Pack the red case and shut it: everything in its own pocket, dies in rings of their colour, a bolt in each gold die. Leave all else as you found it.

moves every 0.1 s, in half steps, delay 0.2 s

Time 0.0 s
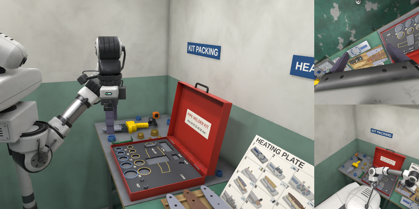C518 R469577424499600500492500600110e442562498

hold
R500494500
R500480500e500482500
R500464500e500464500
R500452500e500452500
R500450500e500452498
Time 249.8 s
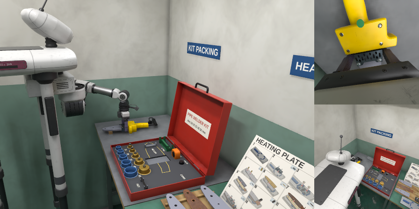C518 R450669631500600500533500406079e361592632

R479422491500528500500
R463436486500536500500
R447458479500540500500
R438476472500538500500
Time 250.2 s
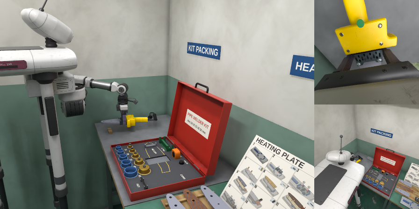C518 R447655630500600500522500402079e357585629

R438488468500538500500
R455494461500536500500
R483496451500534502500
R514496443500534502500
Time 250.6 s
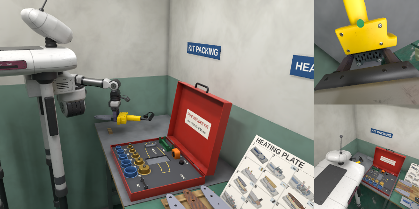C518 R435650625501600500493500400079e345584622

R536496442498538500500e544508529
R549496443498538500500
R551496443500538500500
R551494443500540500500
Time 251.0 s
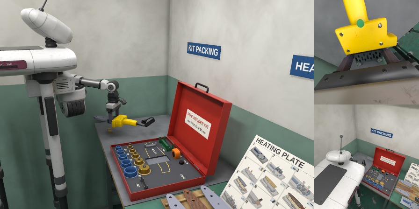C518 R436650614500600500467500406079e346584623

R551494443500540498500
R551494443500540498500
R551496443500540500500
R551496443500540500500
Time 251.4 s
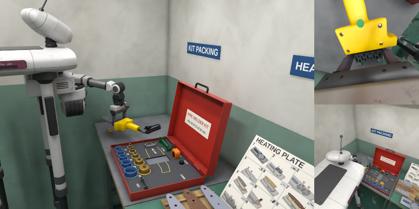C518 R446650602500600500442500419079e361584631

R551494443500538500500
R551494443500538500500
R551494443498540500500
R553496443498536500500
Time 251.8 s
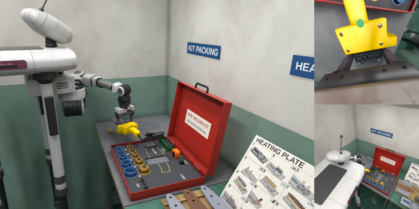C518 R457650590500600501421500439079e379584636

R552494441500528498500
R556494436500518498500
R560494432
R562494430500504500500
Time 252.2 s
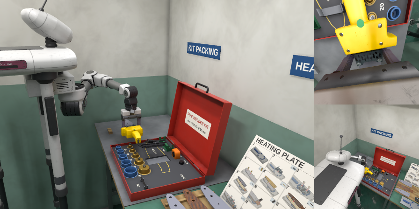C518 R467650578500600500408500461079e399583637

R564494428
R564494428
R564494428
R564496428e594510458
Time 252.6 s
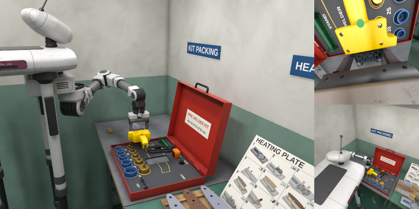C518 R480650564499600500406500465079e422582632

R562498428e589510452
R562506430498500498500e583510449
R560514432e577506445
R549524445e561514454
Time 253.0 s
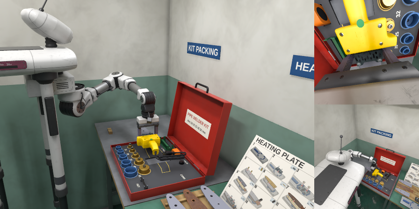C518 R492650548499600500406499465079e443583623

R532534464
R517528483
R506512494
hold
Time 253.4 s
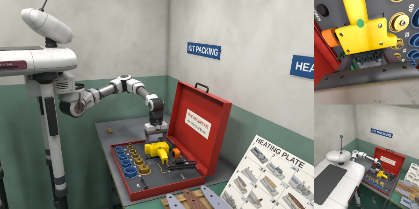C518 R502656537500600500406500465079e456586614

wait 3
R498496500
hold
hold
R500494500
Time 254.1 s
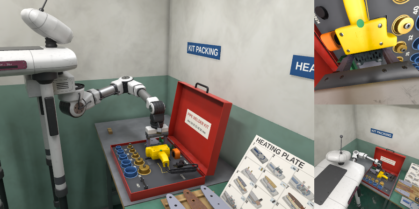C518 R503658536500600500406500465079e457587613

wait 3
R500504502
R500514502
R500520502
R500518500
R500516500
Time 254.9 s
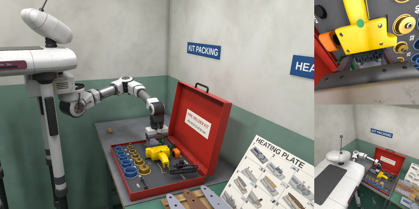C518 R503660536500600500406500465079e457588613

R500514500
R500508500
hold
hold
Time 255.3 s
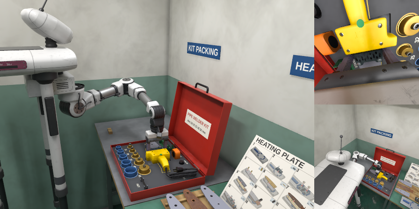C518 R503665536500600500406500465079e457590613

R500502500500500500516
hold
hold
hold
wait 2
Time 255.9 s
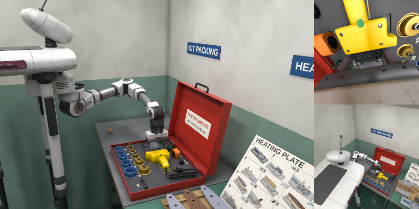C518 R503665536500600500406500465083e457590613

R500480500
R500444500
R506414494502500494500
R517404483505500484500
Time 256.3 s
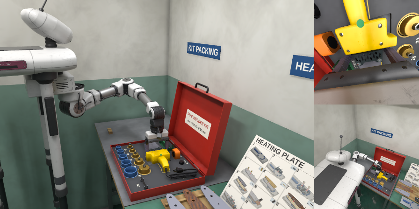C518 R503664536500600500406500465095e457590613

R530404470510500475500
R540404461512500469500
R545406457514500467500e523456456
R550406459514500465500e527474456
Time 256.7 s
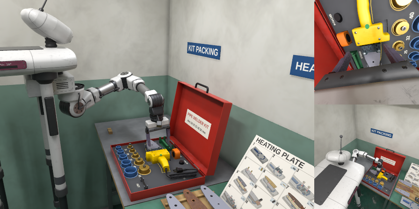C518 R507645533510599503407511465095e457579610

R552404469514500465500e526484460
R553400479514500465500e518482467
R552398491514500467500e506468472
R554396503514500465500e503472478
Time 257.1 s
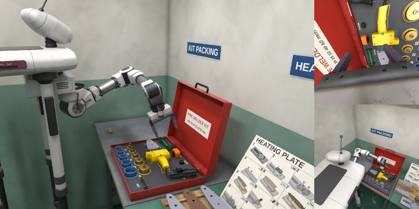C518 R517626525534593513413536467095e461571601

R555396513512500467500e501482486
R555402521510500473500e496480492
R556406529509500481500e490472493
R554408533e492476493
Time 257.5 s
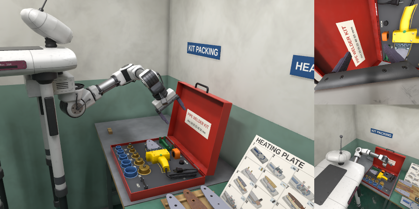C518 R528604525555581520424559471095e463566597

R552410537502500496500e505498492
R553410539e509500487
R555418541500498500500
R559428544500498502500
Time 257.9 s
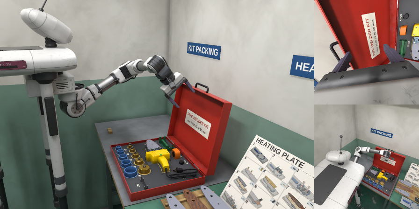C518 R539585531562575523429566474095e462563595

R555446541498500502500
R546468533
R529484520500500500500
R513494509
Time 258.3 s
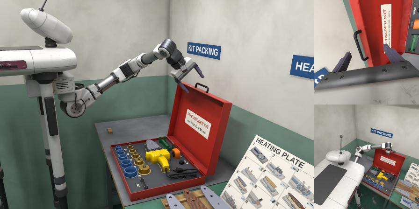C518 R551570540560577523428564473095e463560591

hold
hold
hold
hold
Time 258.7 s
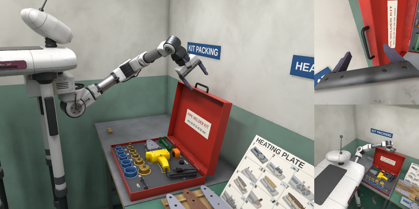C518 R555568542560577523428564473095e463559589

R500500500500500500460
R500500500500500500460
R500500500500500500460
R500500500500500500460
R500500500500500500460
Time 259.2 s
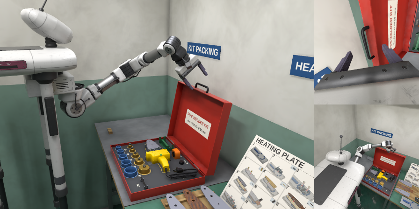C518 R555568542560577523428564473081e463559589

R500500500500500500464
hold
hold
R502502500
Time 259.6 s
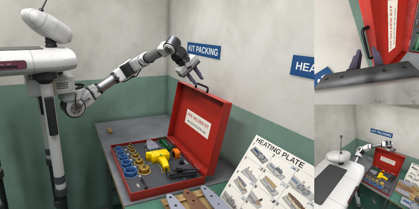C518 R555568542560577523428564473024e463559589

R512514503
R523528509
R527532512
R525528510
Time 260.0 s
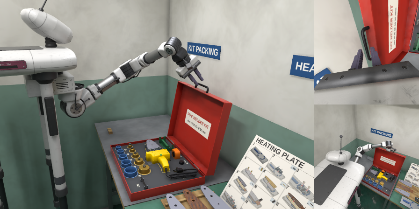C518 R557570543560577523428564473024e464560589

R514518505
hold
R500500500
hold
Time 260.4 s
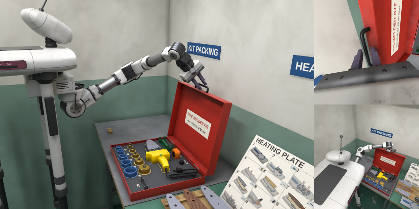C518 R561575544560577523428564473024e465563590

hold
hold
R500500500500500500485
hold
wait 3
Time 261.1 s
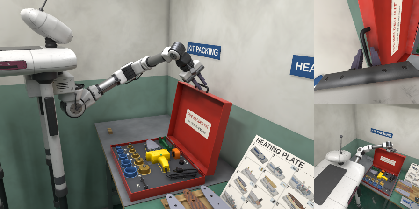C518 R561575544560577523428564473017e465563590

hold
R488498497498500502497
R467492488498500504500
R440490476496500506500
R416490467495500510500e487490513
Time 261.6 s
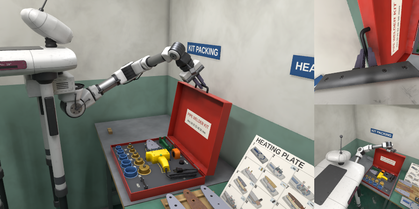C518 R560575544560577523428564473010e465563590

R401494460495500512506e487492513
R397500458495498514500e487492513
R397508458493498514500e489494511
R397514458493500514500e493498508
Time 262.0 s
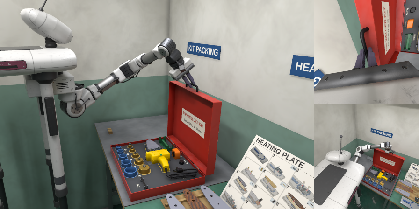C518 R544572538555581521424559472010e462560592

R399520458493500514500
R399526458493500514500
R399534458493500514500
R403540458495500514500
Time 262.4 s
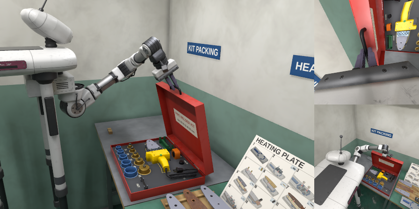C518 R523574530548586518420551469010e460559595

R405544460495500514500
R407550460493500514500e512516497
R409556460493500514500
R413562461493500516500
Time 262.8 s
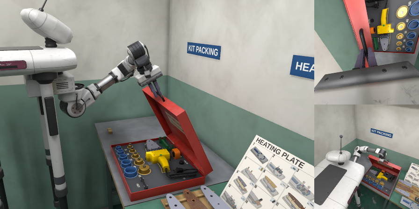C518 R502582523540590516415543468010e460560596

R418568463493502514500
R422572465493502514500
R426578467495500514500
R430582468495500516500e525530486
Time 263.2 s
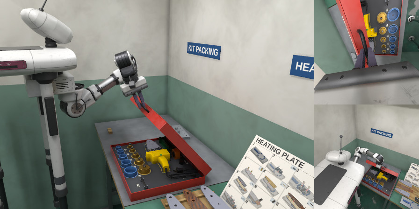C518 R484594516531594512412533466010e462564595

R436586470495502514500
R440590472493502514500
R444594473493502514500
R450596475495502514500
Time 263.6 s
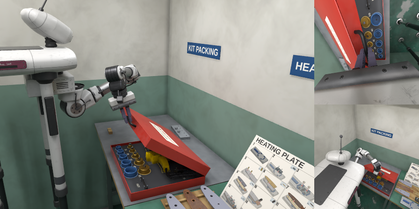C518 R469611510522597509409524465010e466569593

R457598479495502514500e525550484
R463602480495502514500e525560488
R469602484495502512500e522562493
R475602488495502512500
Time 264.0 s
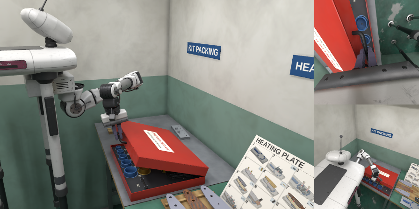C518 R458631506513599505408514464010e471577591

R481592489495502512500
R488574493497502510500
R492552495496502506500
R496536496498502504500
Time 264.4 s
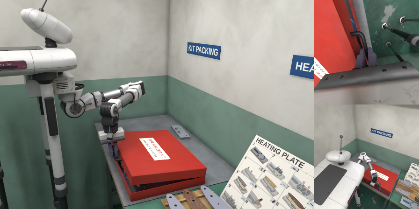C518 R452652503504600501407504464010e474590590

R496522496498502504500
hold
hold
hold
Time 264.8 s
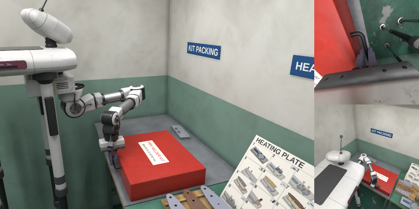C518 R452660503501600500407501464010e475595590

R496508498500502502510
R496508498500502502509
hold
hold
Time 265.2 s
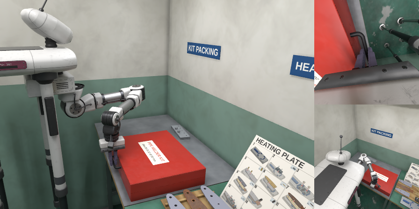C518 R452660503501600500407501464011e475595590

R502482500
R502454500
R500428500
R500410500
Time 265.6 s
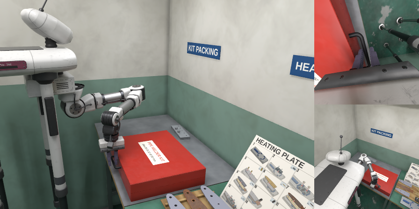C518 R451659503500600500406500465019e475595590

R500408500e494462500
R498418500
R498444500
R500474500
